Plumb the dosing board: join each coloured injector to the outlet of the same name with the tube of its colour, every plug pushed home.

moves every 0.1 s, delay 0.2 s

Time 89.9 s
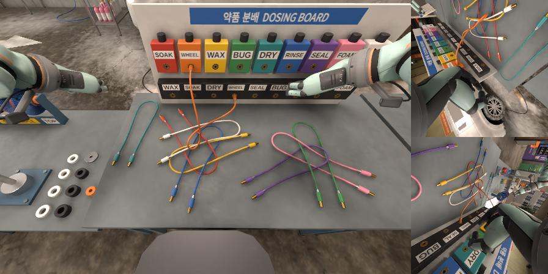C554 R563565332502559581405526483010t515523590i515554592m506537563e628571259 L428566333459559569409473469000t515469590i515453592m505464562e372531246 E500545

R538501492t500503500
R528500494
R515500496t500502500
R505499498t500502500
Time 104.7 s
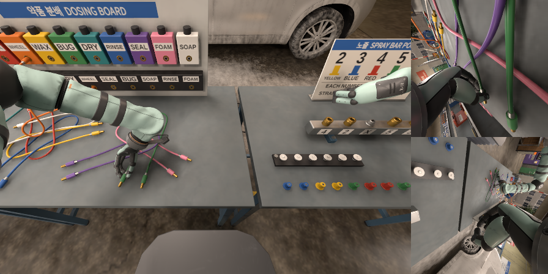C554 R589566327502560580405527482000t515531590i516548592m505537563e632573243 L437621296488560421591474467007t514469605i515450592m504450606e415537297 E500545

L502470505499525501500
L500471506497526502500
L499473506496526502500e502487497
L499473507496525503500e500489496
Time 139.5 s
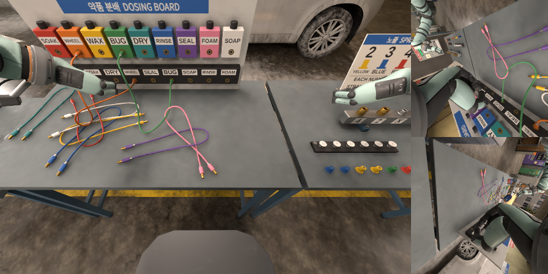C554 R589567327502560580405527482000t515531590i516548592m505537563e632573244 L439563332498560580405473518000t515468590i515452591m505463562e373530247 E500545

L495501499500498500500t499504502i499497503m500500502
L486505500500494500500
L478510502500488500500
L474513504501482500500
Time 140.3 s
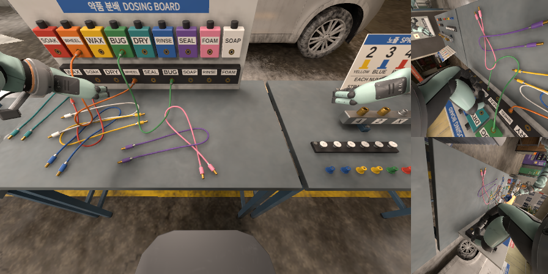C554 R589567327502560580406527482000t515531590i516548592m505537563e633573244 L427570334477560576404473493000t514469590i515453592m505464563e372529242 E500545

L473513505500476501500
L472513506501475501500
L472513506501475500500
L472514506500476500500
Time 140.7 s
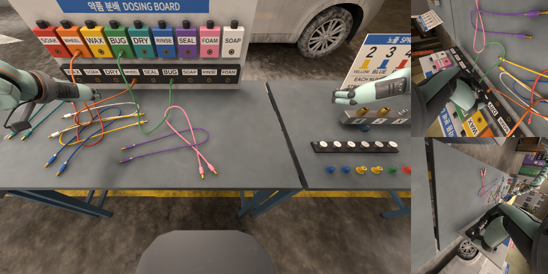C554 R589567327502560580406527482000t515531590i516548592m505537563e632573244 L414577336452561563413473459000t514469591i515453592m505464563e372531243 E500545

L472514506500476501500
L472513506500476501500
L472513506500476500500
L471514506500476500500
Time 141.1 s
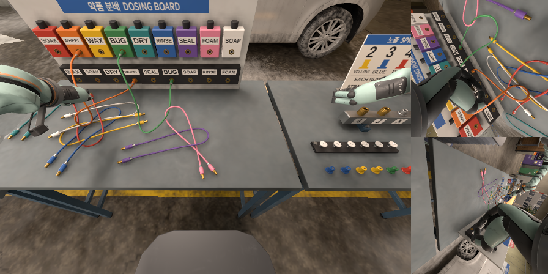C554 R589567327502560580406527482000t515531590i516548592m505537563e632573244 L403582339434560545430473433000t514469591i515453592m505464563e372534248 E500545

L471514506500476501500
L471513506500476501500e506511521
L471513506500476500500
L472514506500476500500
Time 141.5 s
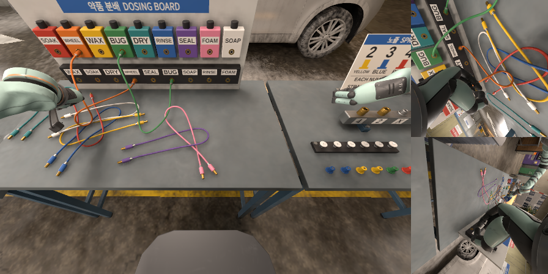C554 R589567327502560580406527482000t515531590i516548592m505537563e632573244 L388590341421560515463473411000t514469591i515453592m505464563e373540255 E500545

L472515506500476501500
L472517505500476501500
L474519503500476500500
L476521502499476500500
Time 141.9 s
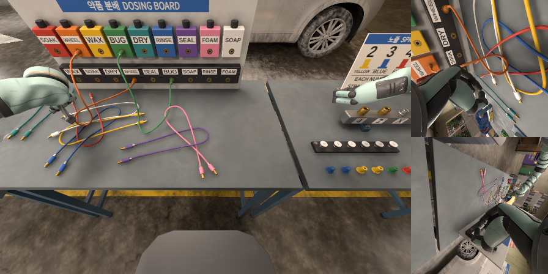C554 R589566327502560580406527482000t515531590i516548592m505537563e633573243 L375596344421560486497474404000t514469591i515453592m505464563e376545263 E500545

L479522500499479500500
L484523497500482500500
L489521496500487500500
L493517496500494500500
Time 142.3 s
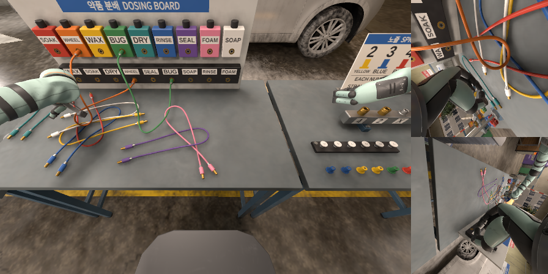C554 R589566327502560580406527482000t515531590i516548592m505537563e633573243 L365606344431560459531473409000t514469591i515453592m505464563e382552272 E500545

L496511496
L498504497
hold
hold
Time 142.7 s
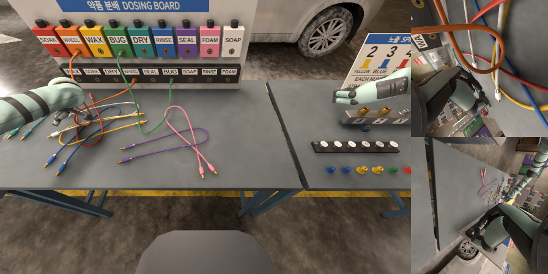C554 R589566326502560580406527482000t515531590i516548592m505537563e633573243 L361614343437560451542473413000t514469591i515453592m505464563e384557275 E500545

Lt500510508m499505503
Lt499514511m499501507
Lt499513509m499496511
Lt499509505m500495512
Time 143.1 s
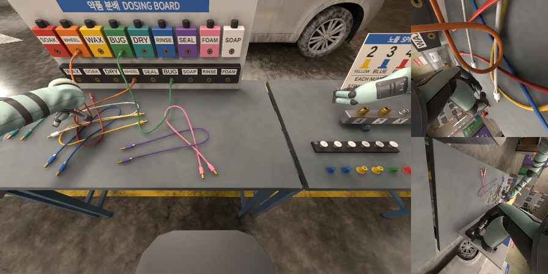C554 R589566327502560580406527482000t515531590i516548592m505537563e633573243 L361614342436560451542473413002t514474595i515453592m505466565e384557275 E500545

Lt499506503m500497510
Lt499505503m500499508
Lm500499507
Lt500502501m500499507
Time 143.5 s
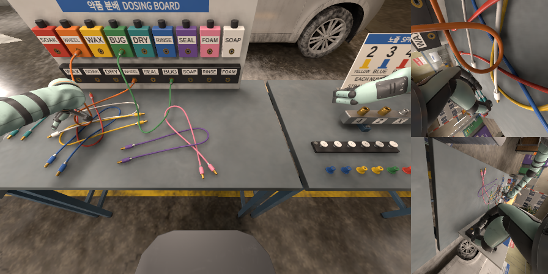C554 R589566327502560580406527482000t515531590i516548592m505537563e633573243 L361614342436560451542473413017t513486603i515452592m505463578e384557275 E500545

Lm499498507
Lm499498507
Lm500498507
Lm500498506
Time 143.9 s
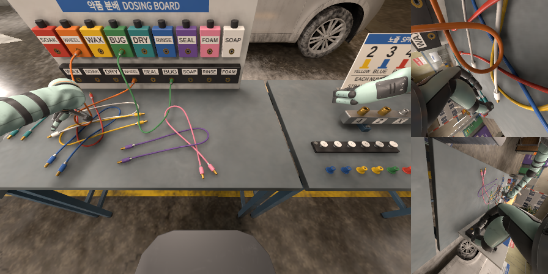C554 R589566327502560580406527482000t515531590i516548592m505537563e633573243 L361614342436560451542473413019t513489604i515453592m505461586e384557275 E500545

Lm500497506
L499501497501501499500m500497506
L498503495502502498500m500496506
L496505494502503497500m500496506
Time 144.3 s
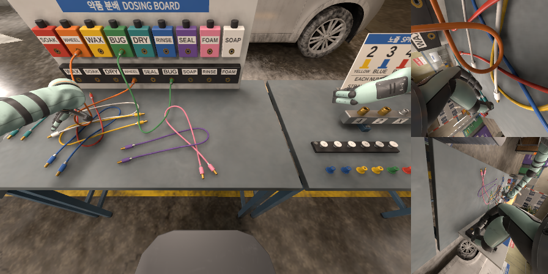C554 R589566327502560580406527482000t515531590i516548592m505537563e633573243 L361614342436560451541473413021t513489605i515453592m504458596e384557275 E500545

L495507494503505496500m500496505
L495509494503505496500m500496504
L495509494503504496500
L496508496502503497500
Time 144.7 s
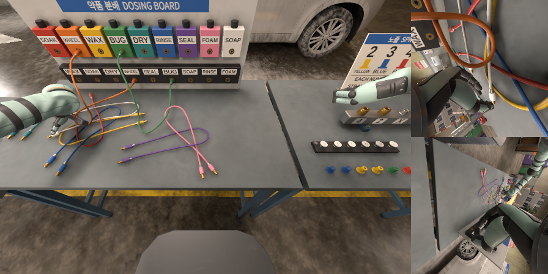C554 R589566327502560580406527482000t515531590i516548592m505537563e633573243 L359618341437565457535475410024t513489604i515453592m504453603e381556271 E500545

L497506497
L498504497
L498503498
hold
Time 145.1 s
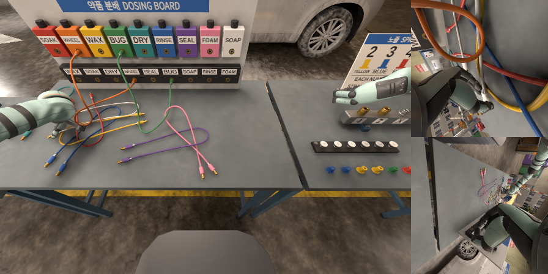C554 R589566327502560580406527482000t515531590i516548592m505537563e633573243 L358622339437567461531475408025t513489604i515453592m504451605e379557268 E500545

hold
hold
Lt500482500
Lt502471496
Lt502470494
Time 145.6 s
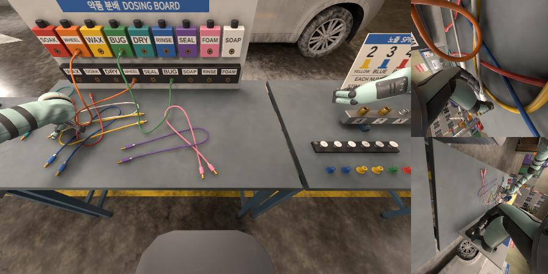C554 R589566327502560580406527482000t515531590i516548592m505537563e633573243 L357623339438567461531475408024t513488604i515453592m504451605e379557268 E500545

Lt504469489
Lt503468485m500502500
Lt504465480m500505500
Lt504465476m501510498
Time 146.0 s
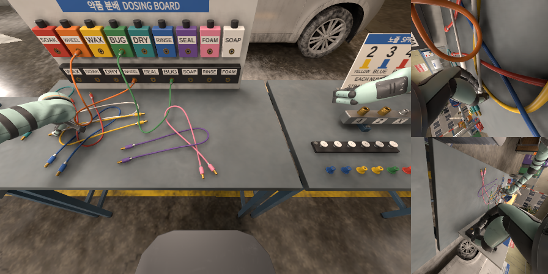C554 R589566327502560580406527482000t515531590i516548592m505537563e633573243 L357623339438567461531475408008t514468604i515448593m503448606e379557268 E500545

Lt503468477m501513496
Lt502470479i502510497
hold
hold
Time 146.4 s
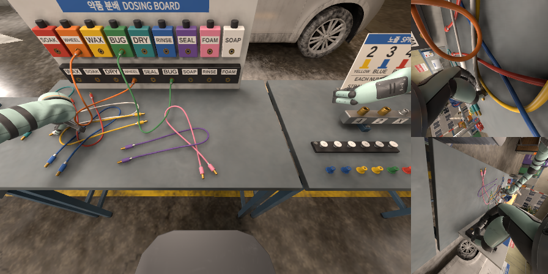C554 R589566327502560580406527482000t515531590i516548592m505537563e633573243 L357623339437567461531475408006t515462602i514442595m503445608e379557268 E500545

hold
L497498497499500501500
L493497494498500503500
L488497491498500504500
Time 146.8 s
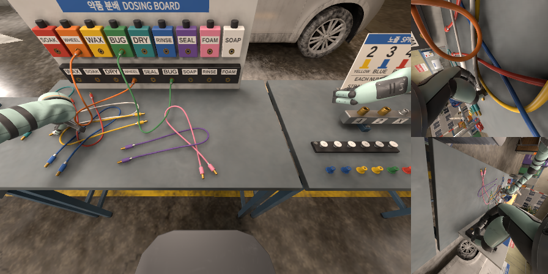C554 R589566327502560580406527482000t515531590i516548592m505537563e633573243 L357623339437567461531475408006t515462602i514442595m503445608e379557268 E500545

L486497490497500505500
L486499490496500505500
L487501491497500505500e501499501
L490501493
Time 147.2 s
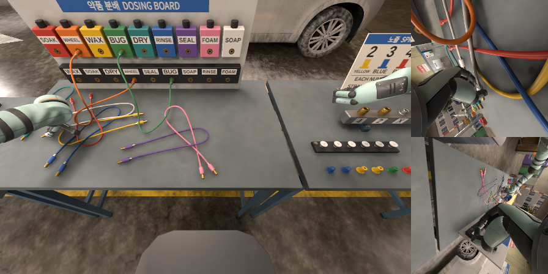C554 R589566327502560580406527482000t515531590i516548592m505537563e633573243 L352622336434562458532474409006t515462602i514442595m503445608e378557266 E500545

L493500494499500501500
L496500496499500501500
hold
hold
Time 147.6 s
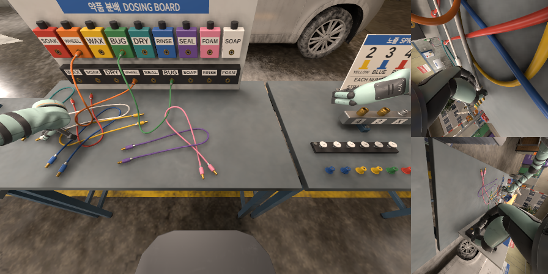C554 R589567327502560580406527482000t515531590i516548592m505537563e632574244 L348623334431558457533472410006t515462602i514442595m503445608e378557266 E500545

hold
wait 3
Lt501484490i500501500m500501500
Lt499513500
Lt500518499i500501500m500501500
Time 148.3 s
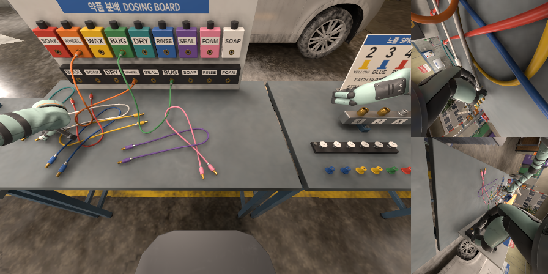C554 R589567327502560580406527482000t515531590i516548592m505537563e632573244 L347623333431557456534472410006t515462602i514442595m503445608e378557266 E500545

Lt499522501
Lt499515502
Lt498506503
hold
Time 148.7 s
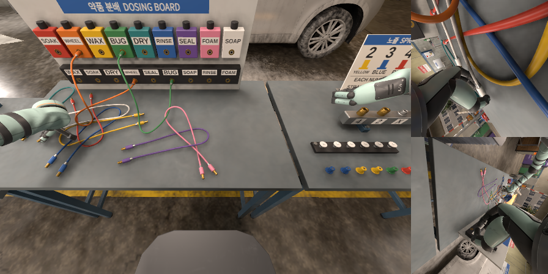C554 R589567327502560580406527482000t515531590i516548592m505537563e633573244 L347623333431557456534472410020t515476601i514442595m502445608e378557266 E500545

hold
hold
L502497500502500496500
L504496501504501492500
L504496501505501491500
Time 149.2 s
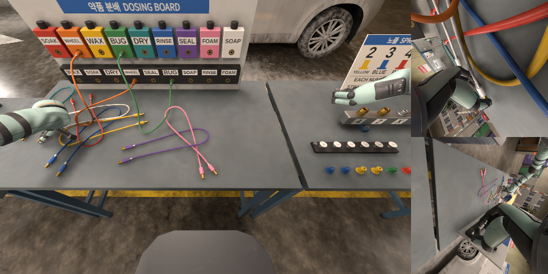C554 R589567327502560580406527482000t515531590i516548592m505537563e633573244 L347623333431557456534472410026t513482604i514442595m502445608e378557266 E500545

L504496501505501491500
L504496502505501491500
L504496502504501491500
L503497499503500495500
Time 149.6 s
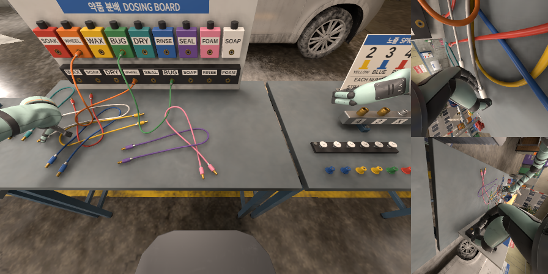C554 R589567327502560580406527482000t515531590i516548592m505537563e633574244 L350623335439570462529475408026t513482604i514442595m502445608e376554263 E500545

L502499497
hold
hold
hold
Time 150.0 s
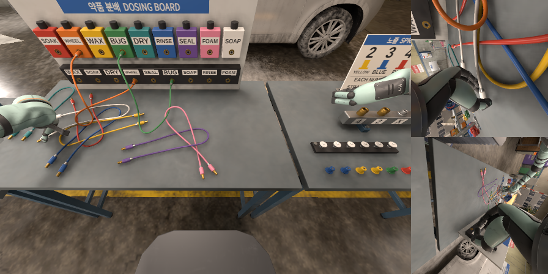C554 R589567327502560580406527482000t515531590i516548592m505537563e633574244 L351622335443574465527476407026t513482604i514442595m502445608e375553261 E500545

Lt499489501
Lt502474495
Lt503471493
hold
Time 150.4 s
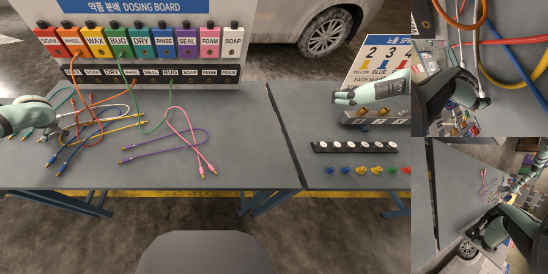C554 R589567327502560580406527482000t515531590i516548592m505537563e633573244 L351622335443574465527476407021t513477605i514442595m502445608e375553261 E500545

Lt503479490
Lt504473484
Lt504473482i500504499m501504499
Lt501480486m501508498
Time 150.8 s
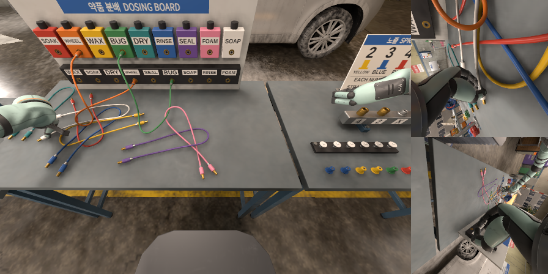C554 R589567327502560580406527482000t515531590i516548592m505537563e632574244 L351622335443574465527476407007t515460602i514439596m502442609e375553261 E500545

Lt497484489
Lt496485490
hold
hold
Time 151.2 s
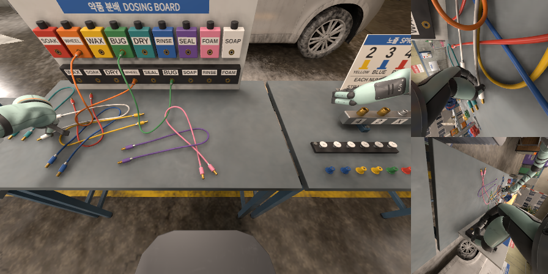C554 R589567327502560580406527482000t515531590i516548592m505537563e632573244 L351622335443574465527476407001t519451598i513436596m501439610e375553261 E500545

L500495499
L500493499
hold
L500497499
hold
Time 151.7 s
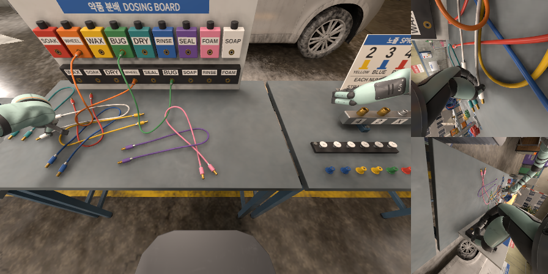C554 R589567327502560580406527482000t515531590i516548592m505537563e633573244 L351621335443574465527476407001t519451599i513436596m501439610e375552261 E500545

hold
Lt496507503i499494499m500493500
Lt495523506i498483500m499480500
Lt496530507i497480500m499478500
